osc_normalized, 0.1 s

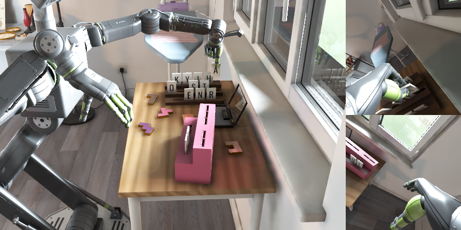R 317 -395 364, 0 0 -100, 100 0 0, 96, tips 15 -12 123, 21 106 124, 4 106 125, -13 107 122, -28 104 102. L 601 489 182, 0 0 -100, 13 -99 0, 0, tips 15 -35 125, 17 -52 126, 6 -44 71, -10 -40 63, -21 -39 57. Base. Camera 572 -1181 812, -10 87 -48, 99 10 -2

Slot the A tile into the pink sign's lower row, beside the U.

[0.000, 0.000, 0.000, 0.000, 0.000, 0.000, -1.00, 0.000, 0.000, 0.000, 0.000, 0.000, 0.000, 0.000, 0.000, 0.000, 0.000, 0.000, 0.000, 0.000, 0.000, 0.000, -0.028, -0.138, 0.067, 0.002, -0.001, -0.079, 1.00, 0.000, 0.000, 0.000, 0.000, 0.000, 0.000, 0.000, 0.000, 0.000, 0.000, 0.000, 0.000, 0.000, 0.000, 0.000, 0.000, 0.000, 0.000]
